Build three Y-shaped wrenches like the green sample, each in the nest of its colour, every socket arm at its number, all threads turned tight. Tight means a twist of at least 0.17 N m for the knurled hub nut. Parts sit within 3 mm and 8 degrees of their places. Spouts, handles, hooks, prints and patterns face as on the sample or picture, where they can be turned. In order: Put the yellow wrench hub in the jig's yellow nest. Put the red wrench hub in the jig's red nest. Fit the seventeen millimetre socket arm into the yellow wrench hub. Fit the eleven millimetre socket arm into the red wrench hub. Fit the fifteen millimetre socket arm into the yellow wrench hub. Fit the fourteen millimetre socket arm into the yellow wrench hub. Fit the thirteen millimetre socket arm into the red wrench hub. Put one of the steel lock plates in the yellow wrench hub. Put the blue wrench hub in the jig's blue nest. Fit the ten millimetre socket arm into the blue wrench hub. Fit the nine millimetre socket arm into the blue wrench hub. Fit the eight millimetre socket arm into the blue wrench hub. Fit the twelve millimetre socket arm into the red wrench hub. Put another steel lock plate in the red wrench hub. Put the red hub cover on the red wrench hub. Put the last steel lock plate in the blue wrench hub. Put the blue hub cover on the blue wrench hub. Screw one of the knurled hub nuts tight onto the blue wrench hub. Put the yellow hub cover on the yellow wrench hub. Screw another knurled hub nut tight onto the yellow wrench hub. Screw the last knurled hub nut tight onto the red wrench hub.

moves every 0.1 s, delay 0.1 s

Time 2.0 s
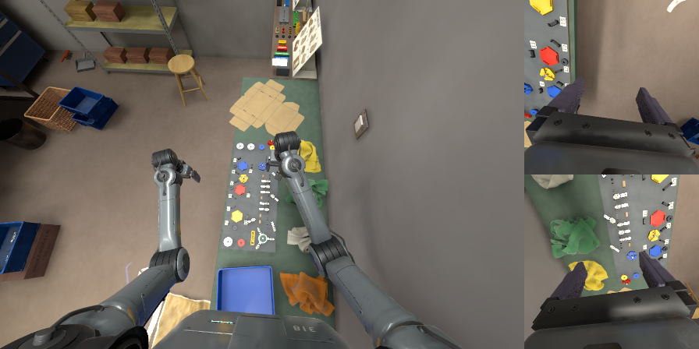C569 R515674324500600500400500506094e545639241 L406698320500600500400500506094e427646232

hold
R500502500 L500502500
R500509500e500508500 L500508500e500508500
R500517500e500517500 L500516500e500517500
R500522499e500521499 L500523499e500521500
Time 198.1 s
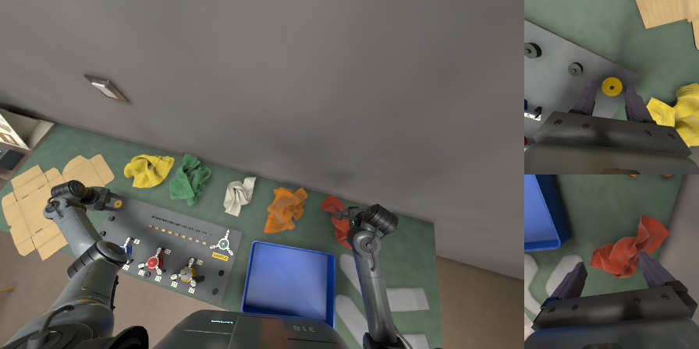C569 R584685266500600500507500600094e580646182 L325710293500600500501500600050e389633237

hold
hold
L500500501500500501460
L500500500500500500460
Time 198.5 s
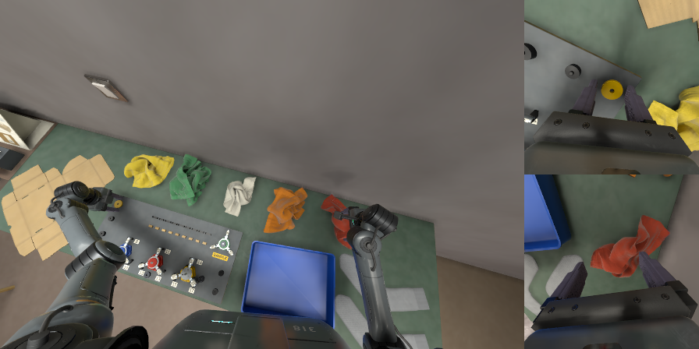C569 R584685266500600500507500600094e580646182 L325711293500600500501500600050e389632237

L500500500500500500460
hold
L500500500500500500460
L500500500500500500490
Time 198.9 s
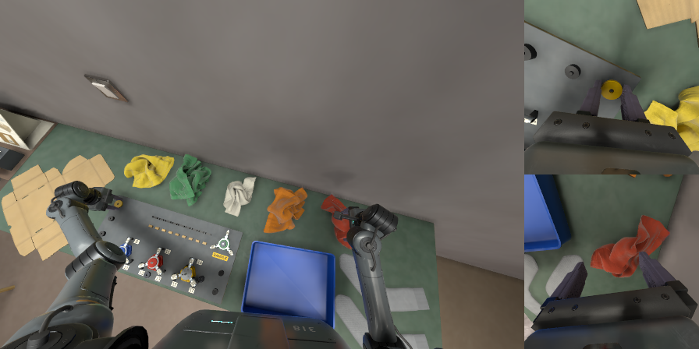C569 R584685266500600500507500600094e580646182 L325711293500600500501500600035e389632237

L500500500500500500490
L500500500500500500490
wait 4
L500493500
L502484500
L510474501
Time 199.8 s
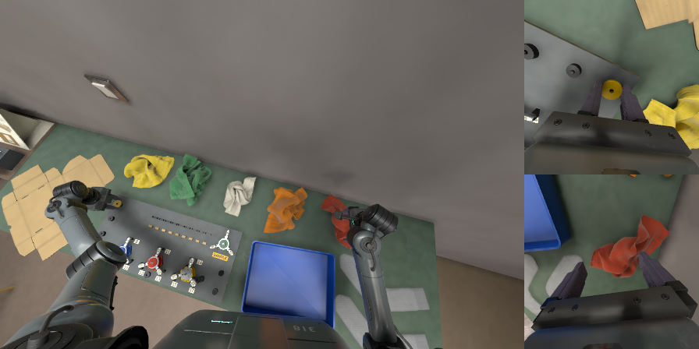C569 R584685266500600500507500600094e580646182 L325709293500600500501500600035e389633237

L520466503
L537463505
L552462506
L561465507e557518510
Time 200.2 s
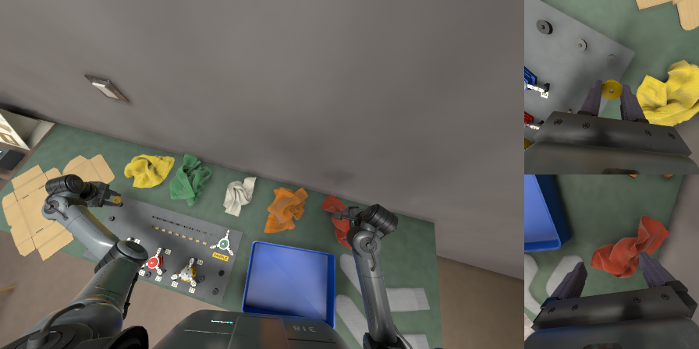C569 R584685266500600500507500600094e580646182 L337694295499600501501499600035e401639237

L564469508e556514507
L566480508
L566491508
L566498508
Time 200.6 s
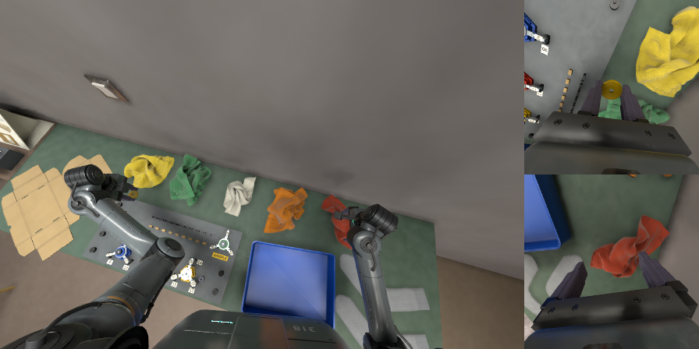C569 R584685266500600500507500600094e580646182 L366682298499600501501499600035e425646240

L566500509
L565500509
L565501508
L565501508
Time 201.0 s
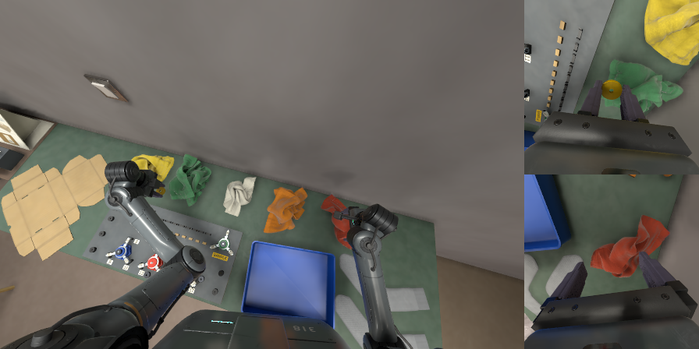C569 R584685266500600500507500600094e580646182 L394682302499600500501500600035e442648233

L564500508e517501483
L564500509e510501483
L564501508e508501487
L561501508e506501492
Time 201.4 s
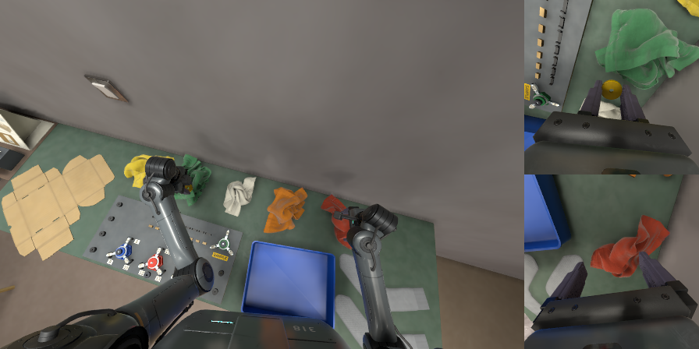C569 R584685266500600500507500600094e580646182 L423682305499600500501500600035e449649225

L555500507e500501495
L539500505e498501497
L522501503
L509500502
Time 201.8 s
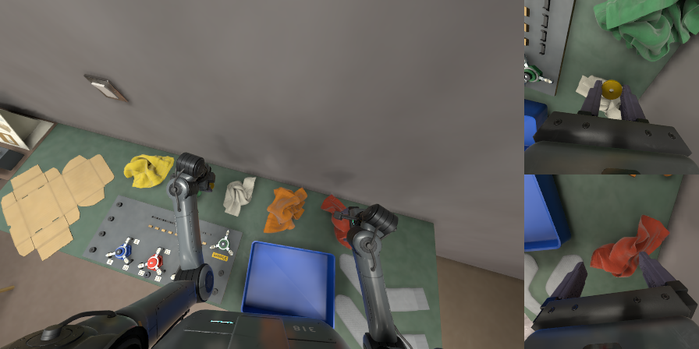C569 R584685266500600500507500600094e580646182 L444682308499600500501500600035e450650222

hold
L500500500
hold
B499500501
B495499507
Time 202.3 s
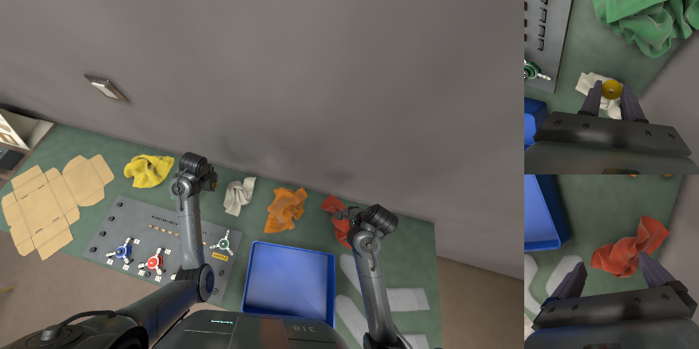C569 R584685266500600500507500600094e580646181 L445682308500600500501500600035e450650222

B488496519
B481492533
B473489546
B467487556
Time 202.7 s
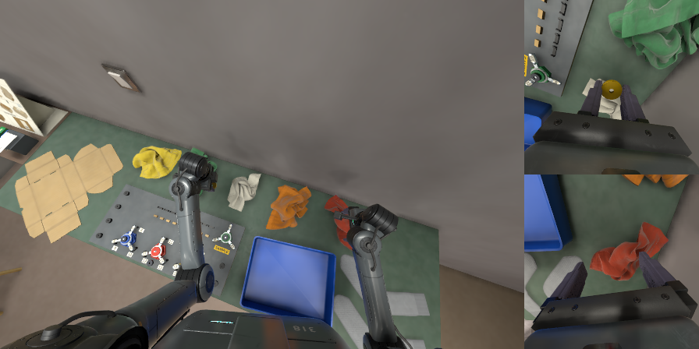C569 R584686265500600500505500600094e580647180 L444683304500600500500500600035e451651221

B462485564
B459484569
B458483572
B458482572
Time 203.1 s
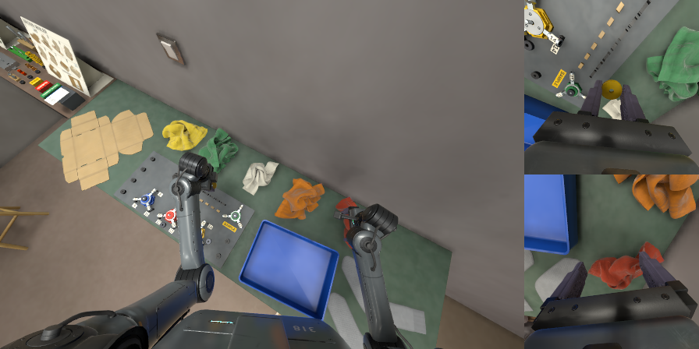C569 R586684266500600500504500600094e583646181 L446681304500600500499500600035e453649223

B459483569
B463485564
B468487556
B473489546
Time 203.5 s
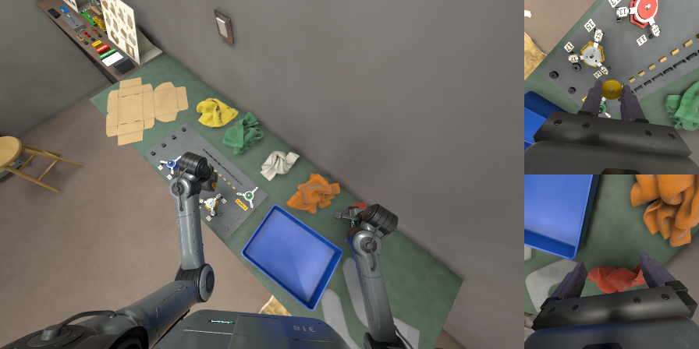C569 R584686266500600499505501600094e580647181 L444683305500600500500500600035e450651223

B480493533
B488496520
hold
hold
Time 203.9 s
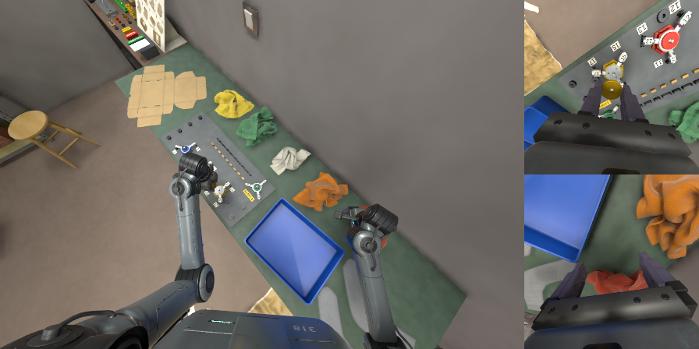C568 R584684265500600500507500600094e579645180 L445681307500600500502500600035e450649222

hold
hold
hold
hold
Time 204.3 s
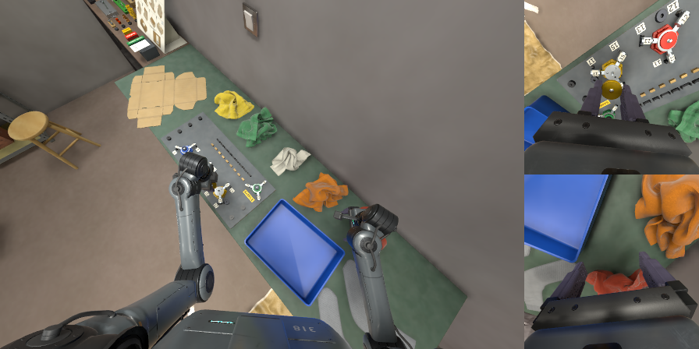C569 R585686264500600500508500600094e579648180 L447683308500600500503500600035e450651223

L500500500500501500500
L501500501500507500500
L501500501500514500500
L502501502500525500500
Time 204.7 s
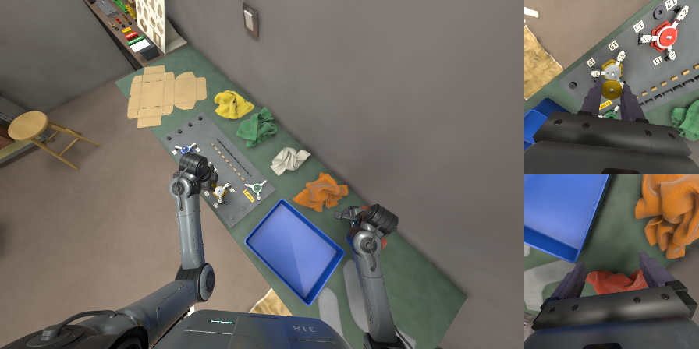C568 R584684265500600500507500600094e579645180 L446681308500600500510500599035e450649222

L503503503500534500500e502499503
L503511503500530500500
L501519502500521500500
L501526500500511500500
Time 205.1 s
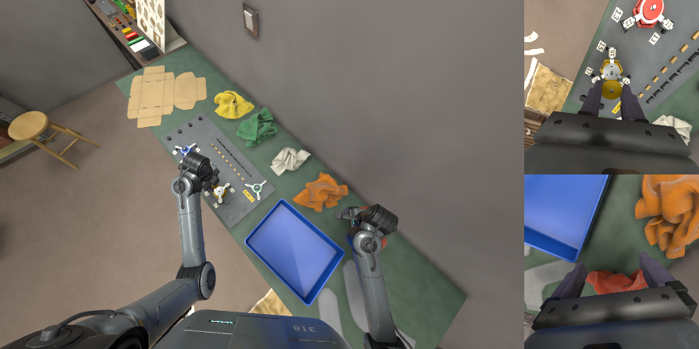C568 R584684265500600500507500600094e579645180 L447685309500600500551500586035e451648223

L501529500
L500530500
L499528500
L500520500500500499500
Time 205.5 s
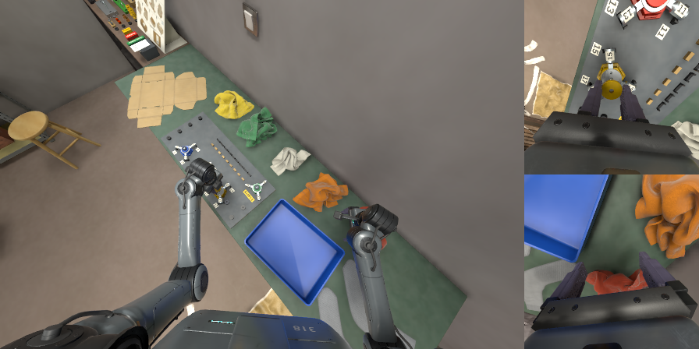C568 R584684265500600500507500600094e579645180 L447699309500600500556500583035e443649222

L500512500
L500506500500500500500
L500502500
hold
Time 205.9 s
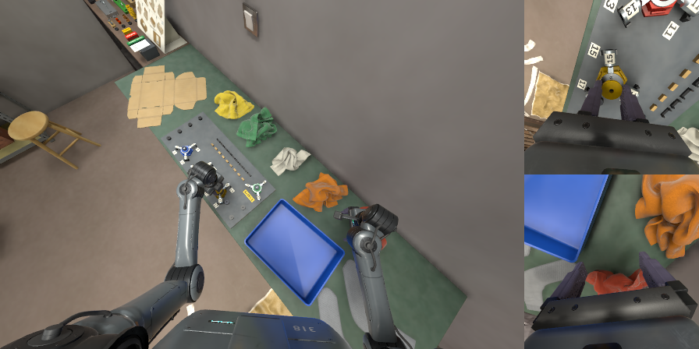C568 R584684265500600500507500600094e579645180 L447702309500600500556500583035e442650222

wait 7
L500500501
hold
hold
hold
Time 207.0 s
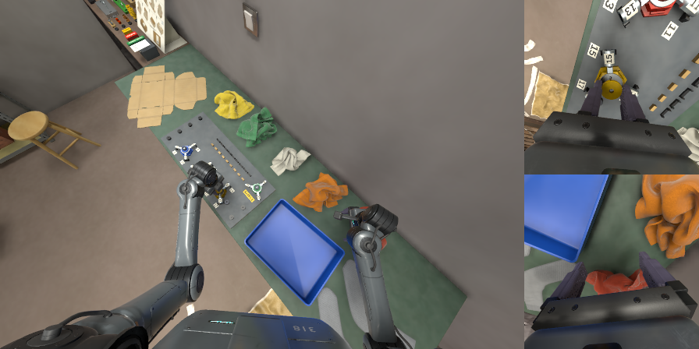C568 R584684265500600500507500600094e579645180 L447702310500600500556500583035e442650222

L500502500
L500504500
L500506500
L500507500
L500509499
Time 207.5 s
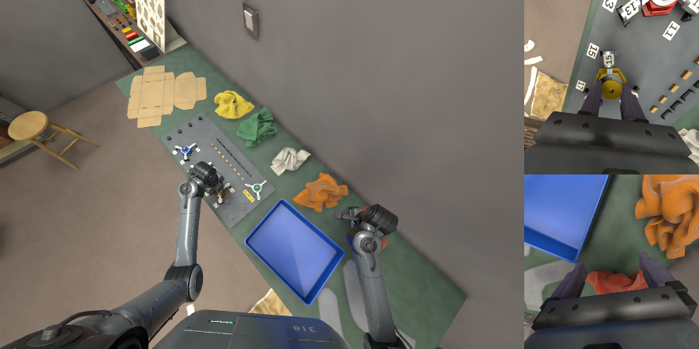C568 R584684265500600500507500600094e579645180 L447704310500600500556500583035e441650222

L500511498
L500512498
L501513498
hold
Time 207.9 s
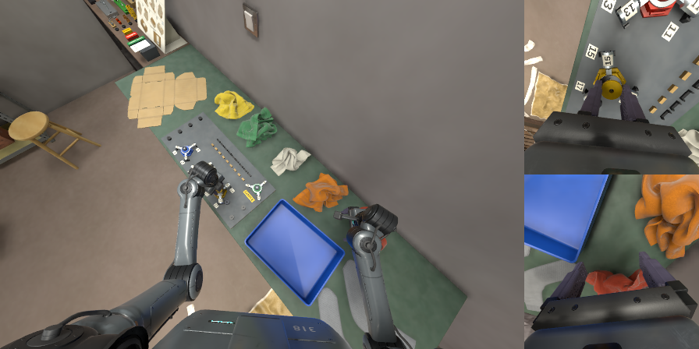C568 R584684265500600500507500600094e579645180 L447704310500600500556500583035e441650223

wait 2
L500511497
L500509497
L500505497
L500501496
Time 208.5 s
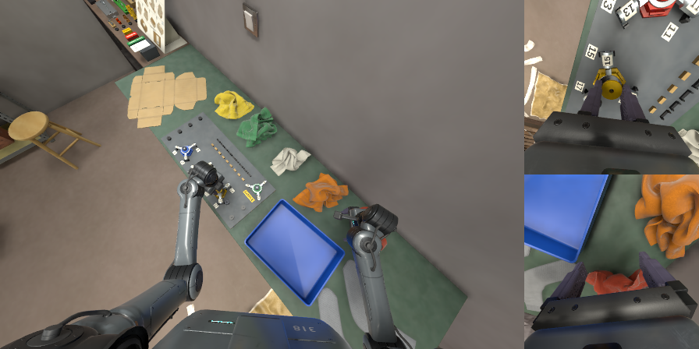C568 R584684265500600500507500600094e579645180 L447704310500600500556500583035e441650223

L500498497
L500496499
hold
hold
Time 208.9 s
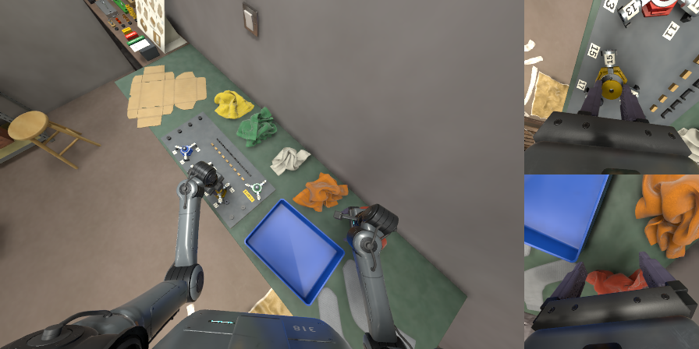C568 R584683265500600500507500600094e579645180 L447702310500600500556500583035e442649222

hold
L500502499
L500504499
L500506500
L500508500
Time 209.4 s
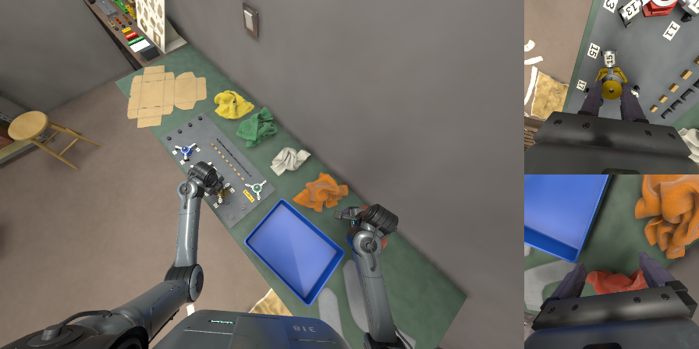C568 R584683265500600500507500600094e579645180 L447703309500600500556500583035e441650222

L500507500
L500506500
L500505500
L500504500
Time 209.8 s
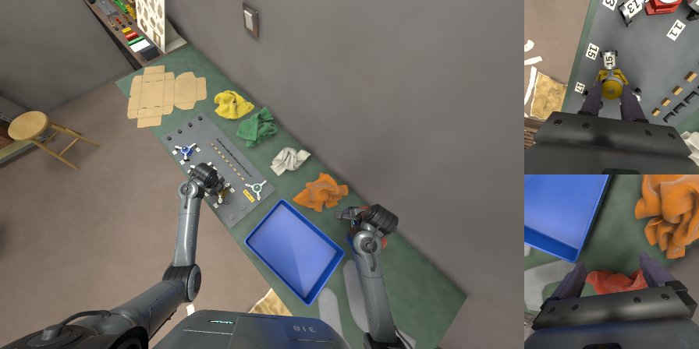C568 R584683265500600500507500600094e579645180 L447706309500600500556500583035e440650222

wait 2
L500502500
L500501500
L500499500
L500498500
hold
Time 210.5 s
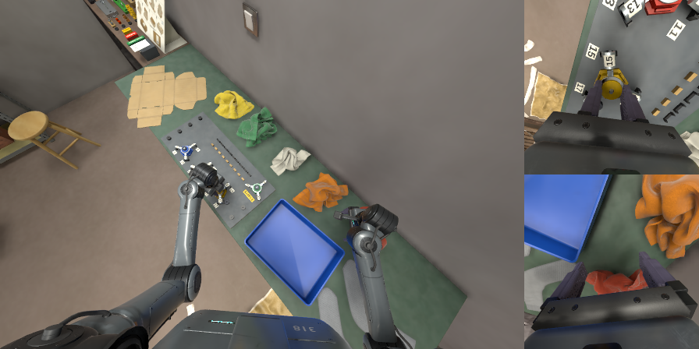C568 R584684265500600500507500600094e579645180 L447706309500600500556500583035e440650222

hold
hold
L500502500
L500503500
L500503499
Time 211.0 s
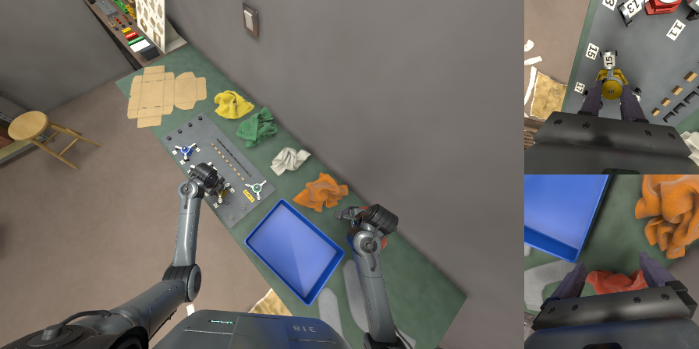C568 R584683265500600500507500600094e579645180 L447706309500600500556500583035e440650222

L500503499
hold
hold
L500504499500500500510
L500504499500500500509
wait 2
L500502500
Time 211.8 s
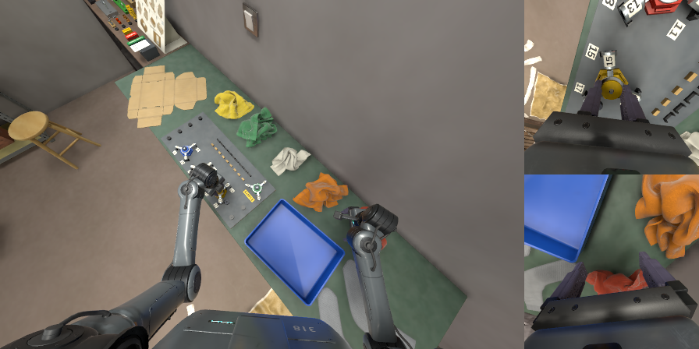C568 R584684265500600500507500600094e579645180 L447707309500600500556500583042e440650222

hold
hold
hold
L500493500500498500500
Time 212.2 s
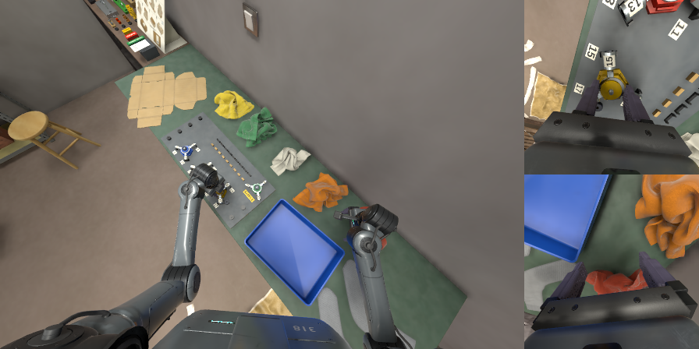C568 R584683265500600500507500600094e579645180 L447707309500600500556500583044e439650222

L500487499500495500489
L502485498500484500500
L503486496500472500500
L504492495500461500500
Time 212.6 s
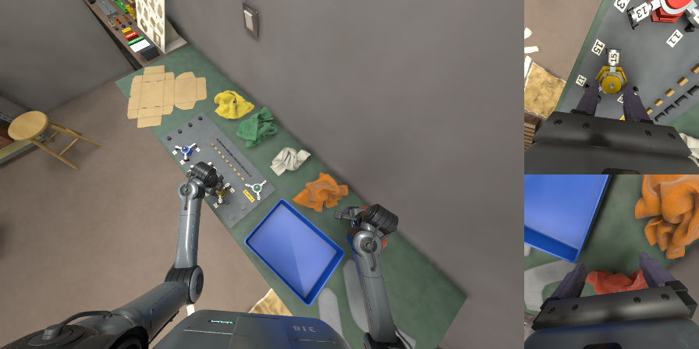C568 R584684265500600500507500600094e579645180 L448701309500600500540500592044e442650221

L505497494500453500500
L504500494500450500500
L505501494500448500500
L505500494500448500500
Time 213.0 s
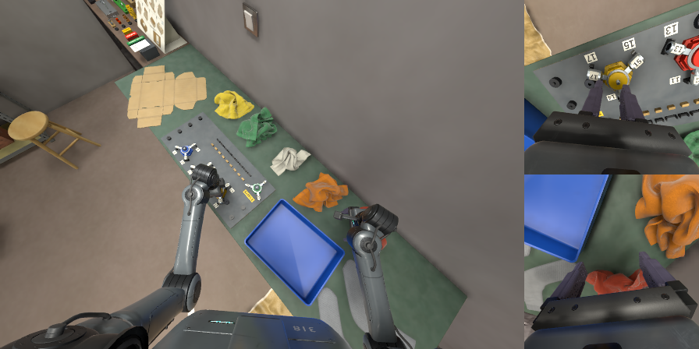C568 R584684265500600500507500600094e579645180 L450700306500600500460500591033e439650216

L505500493500449500500
L504500493500449500500
L504500494500448500500
L505500494500448500500
